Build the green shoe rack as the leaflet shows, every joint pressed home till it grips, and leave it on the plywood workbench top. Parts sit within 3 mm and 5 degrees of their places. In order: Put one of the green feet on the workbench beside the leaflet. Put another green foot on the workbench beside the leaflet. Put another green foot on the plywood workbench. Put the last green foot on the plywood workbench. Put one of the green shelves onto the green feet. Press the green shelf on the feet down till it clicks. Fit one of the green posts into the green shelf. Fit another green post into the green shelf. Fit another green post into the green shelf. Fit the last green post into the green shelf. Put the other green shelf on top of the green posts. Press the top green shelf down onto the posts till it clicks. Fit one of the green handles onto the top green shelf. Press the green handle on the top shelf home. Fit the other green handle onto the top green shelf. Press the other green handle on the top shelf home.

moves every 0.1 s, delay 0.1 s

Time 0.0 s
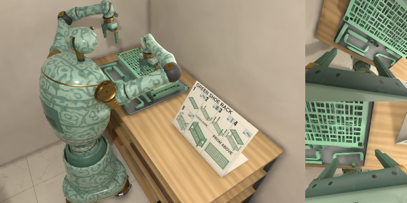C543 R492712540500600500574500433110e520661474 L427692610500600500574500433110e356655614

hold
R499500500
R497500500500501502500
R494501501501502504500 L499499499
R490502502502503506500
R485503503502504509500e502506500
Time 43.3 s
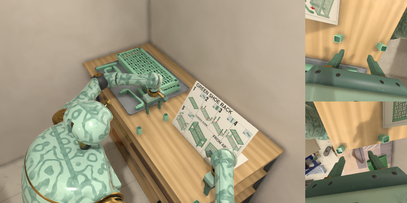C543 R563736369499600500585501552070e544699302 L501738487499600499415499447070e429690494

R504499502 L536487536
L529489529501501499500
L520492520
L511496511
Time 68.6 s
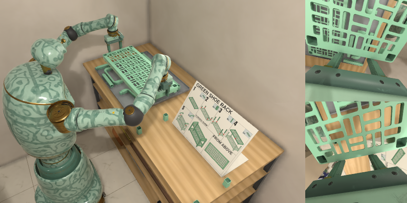C543 R509706478501600499585499553070e477676418 L435706594499600502416500446070e366673598

B500490500
B500490500
B500490500
B500490500
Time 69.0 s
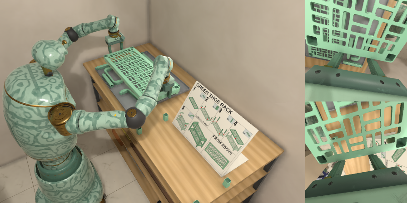C543 R511706475501600499584499553070e479676415 L437706590499600502416500446070e368673594

B500490500
B500490500
B500492500
B500493500
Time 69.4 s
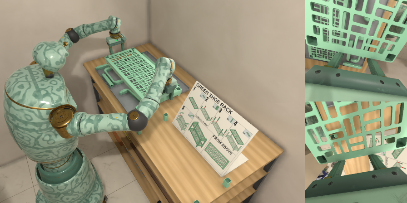C543 R513706471501600499584499553070e482676411 L440706586499600502416500446070e370673591

L505498488 B500494500
B500496500
B500497500
hold
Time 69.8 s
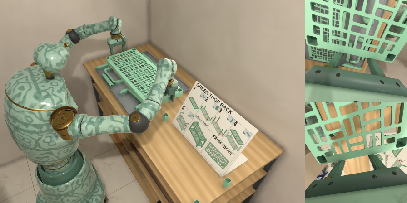C543 R515706469501600499585499553070e483676409 L441706584499600502416500446070e371672588

hold
B500498500
B500496500
B500495500
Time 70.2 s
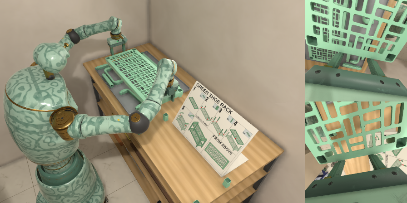C543 R515706469502600499584499553070e483676408 L441706584499600502416500446070e372672588

B500494500
B500492500
B500491500
B500490500
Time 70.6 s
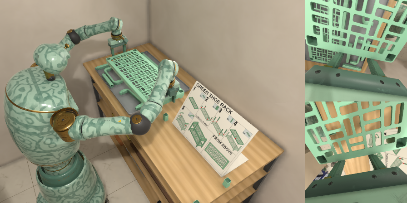C543 R516706466502600499584499553070e485676406 L443706582499600502416500446070e373672586

B500490500
B500490500
B500490500
B500490500
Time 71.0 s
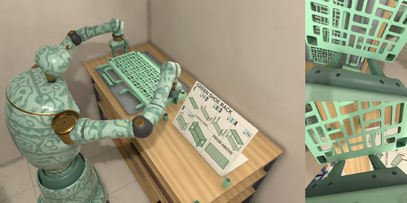C543 R519706463501600499584499553070e487676402 L445706578499600502416500446070e375672582

B500490500
B500491500
B500492500
B500494500
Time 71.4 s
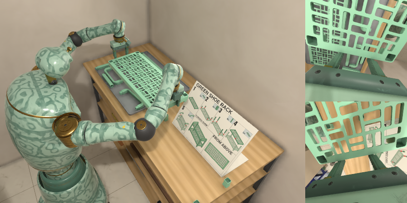C543 R521706459501600499584499553070e489676399 L447706574499600502416500446070e378672578

B500495501
B500496500
hold
hold
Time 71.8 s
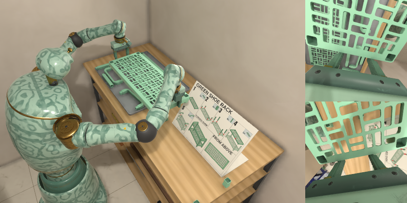C543 R522706457501600499584499554070e491676397 L448706573499600502416500446070e379672577

B500499500
B500497500
B500495500
B500494500
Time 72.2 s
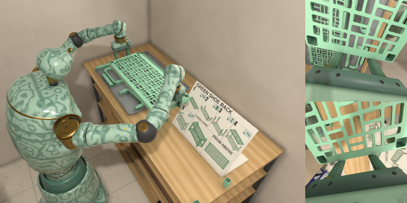C543 R523706457502600499584499554070e491676396 L449706572499600502416500446070e379672576

B500493501
B500492501
B500491500
B500490500
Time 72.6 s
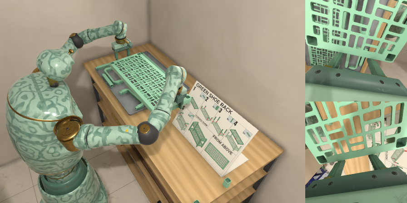C543 R524706455502600499584499554070e493676394 L450706570499600502416500446070e381672573

B500489500
B500489500
B500490500
B500491500
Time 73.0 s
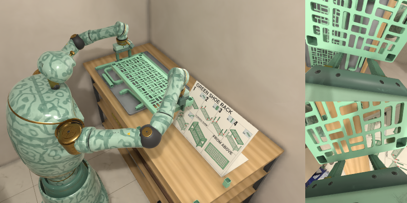C543 R527706451501600499584499554070e495676390 L453706566499600502416500446070e383672570

B500491500
B501492500
B501493500
B500494500
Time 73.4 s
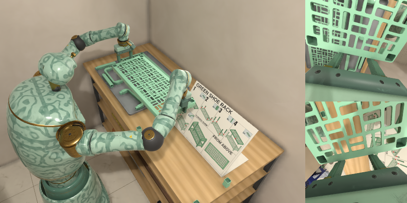C543 R529706447501600499584499554070e497676387 L455706563499600502416500446070e385672567

B500496500
B500497500
hold
hold
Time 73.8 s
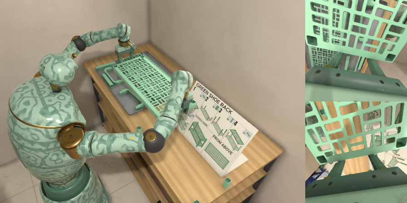C543 R530706446502600499584499554070e498676386 L456706561499600502416500446070e386672565

B500498500
B500496500
B500494500
B500493500
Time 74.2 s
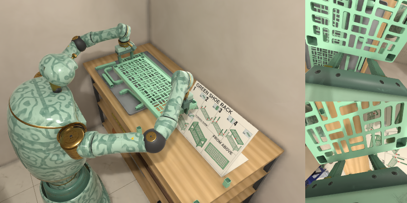C543 R530706445502600499584499554070e499676385 L456706560499600502416500446070e387672564

B500492500
B500491500
B500491500
B500490500
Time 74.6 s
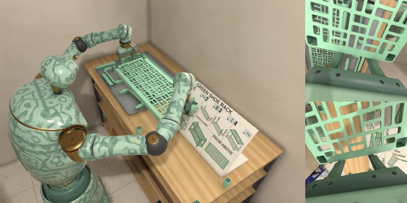C543 R532706442502600499584499554070e501676382 L458706557499600502416500446070e389672561

B500489500
B500490501
B500490500
B500491500
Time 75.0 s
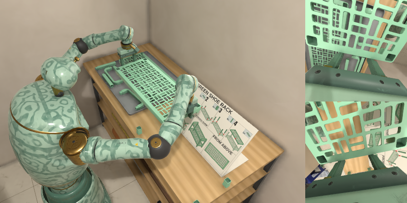C543 R535706439501600499584499554070e503676378 L461706554499600502416500446070e391672558

B500492500
B500492500
B500493500
B500495500
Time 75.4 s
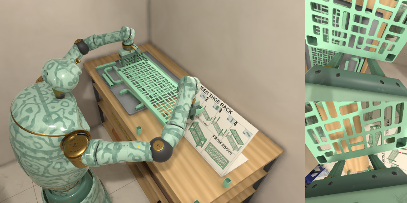C543 R537706436501600499584499554070e505676375 L462706551499600502416500446070e393672554

hold
B500499500
B500499500
B500498500
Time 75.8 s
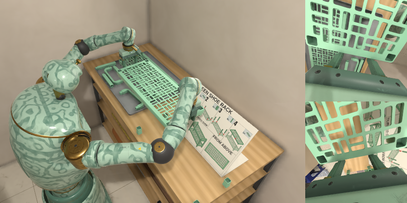C543 R537706434501600499584499554070e506676374 L463706550499600502416500446070e394672553

B500497500
B500495500
B500493500
B500492500
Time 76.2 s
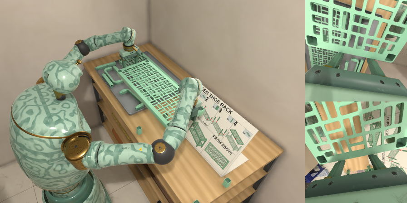C543 R538706433502600499584499554070e506676373 L464706548499600502416500446070e394672552

B500492500
B500491500
B500490500
B500490500
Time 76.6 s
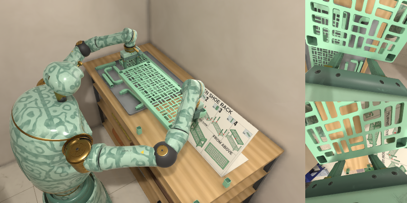C543 R540706430502600499584499554070e508676370 L466706545499600502416500446070e396672549

B500490500
B500490501
B500490501
B500491500
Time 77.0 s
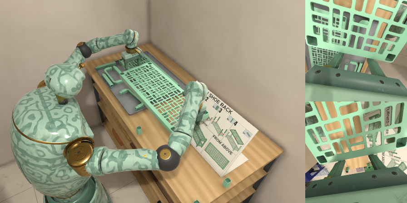C543 R542706427501600499584499554070e511676366 L468706542499600502416500446070e399672546

B500492500
B500493500
B500494500
B500496500
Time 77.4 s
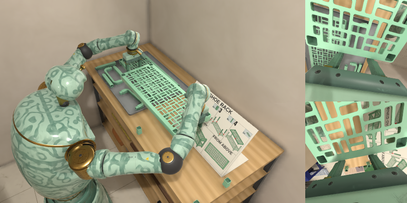C543 R544706424501600499584499554070e513676363 L470706539499600502416500446070e400672543

hold
B500499500
B500498500
B500497500
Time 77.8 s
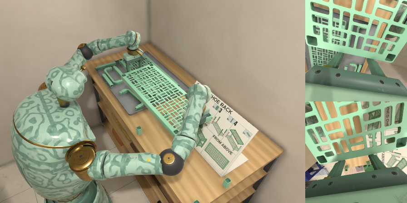C543 R545706423501600499584499554070e513676362 L471706538499600502416500446070e401672542

B500496500
B500495500
B500493500
B500492500
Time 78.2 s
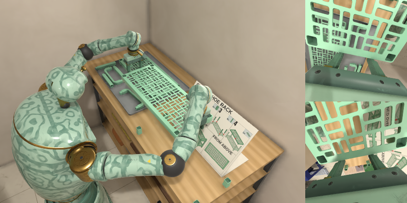C543 R546706421501600499584499554070e514676361 L471706536499600502416500446070e402672540

B500491500
B500490500
B500490500
B500490500
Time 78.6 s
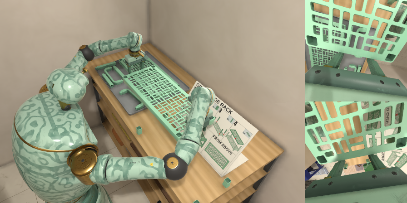C543 R548706418502600499584499554070e516676358 L474706533499600502416500446070e404672537

B500490500
B500490500
B500490500
B500491500
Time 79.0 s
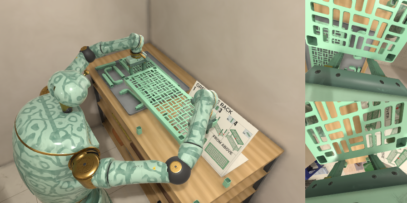C543 R550706415501600499584499554070e519676354 L476706530499600502416500446070e406672533

B500493500
B500494500
B500495500
hold
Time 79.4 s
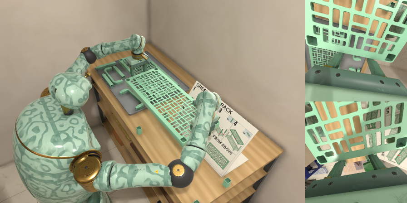C543 R552706412501600499584499554070e520676351 L478706527499600502416500446070e408672531

hold
B500499500
B500498500
B500497500
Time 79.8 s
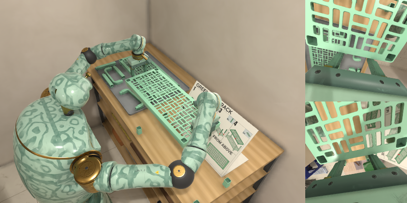C543 R552706411502600499584499554070e521676351 L478706526499600502416500446070e409672530

B500495500
B500494501
B500493500
B500492500
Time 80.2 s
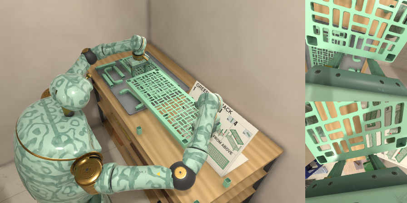C543 R553706410501600499584499554070e522676349 L479706525499600502416500446070e409672528

B500490500
B500489500
B500488500
B500487500
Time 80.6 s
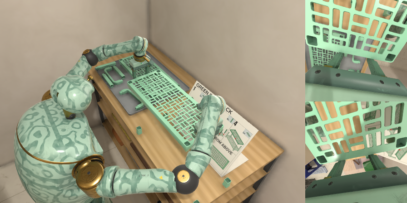C543 R556706406501600499584499554070e524676346 L481706521499600502416500446070e412672525

B500486500
B500485500
B500485500
B500484501
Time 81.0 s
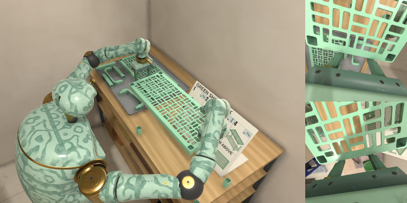C543 R559706401501600499584499554070e527676341 L484706516499600502416500446070e415672520

B500483501
B500483500
B500483500
B500482500
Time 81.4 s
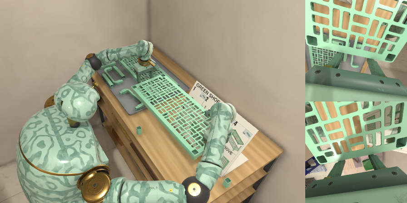C543 R563706395501600499584499554070e531676335 L488706510499600502416500446070e419672514

B500482500
B500483500
R490498511 B500483500
B501483500
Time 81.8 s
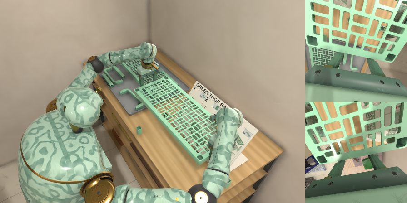C543 R567706389501600499584499554070e535676329 L492706504499600502416500446070e423672508

B501483500
B500484500
B500485500
B500485500
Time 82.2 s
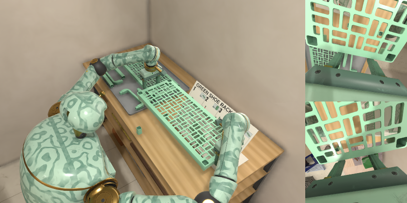C543 R571706383501600499584499554070e539676323 L496706498499600502416500446070e427672502

B500486501
B500487501
B500488500
B500489500
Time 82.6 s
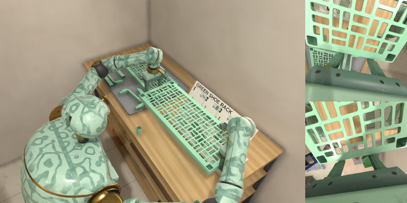C543 R574706378501600499584499554070e543676318 L499706493499600502416500446070e430672497

B500490500
B500492500
B500493500
B500494500
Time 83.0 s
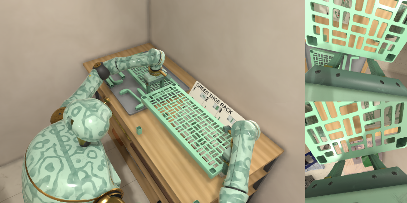C543 R577706375501600499584499554070e545676314 L502706489499600502416500446070e432672493

B500496500
B500497500
hold
hold
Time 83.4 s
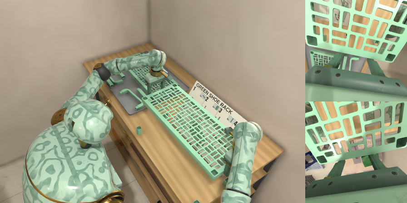C543 R578706373501600499584499554070e546676313 L503706488499600502416500446070e433672491

hold
R490499511 L505499487
R489502509 L504503487
R488508507 L502508487
R486517505 L499516486
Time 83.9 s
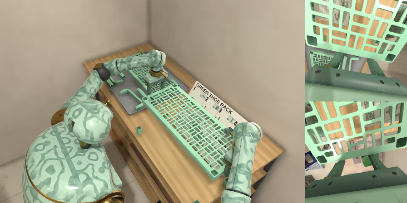C543 R577706373501600499584499554070e546676312 L503707488499600502416500446070e433673492

R484525503 L496525485
R481532501 L494532483
R479536500 L493537482
R478538500 L493539482
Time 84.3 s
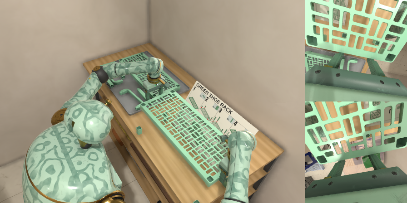C543 R574717371501600499584499554070e546683307 L499718486500600501416501446070e429680494

R479538501501500502500 L493539482497499499500
R480535502 L494535483
R481529503 L495530483
R484520504 L498521484498499499500
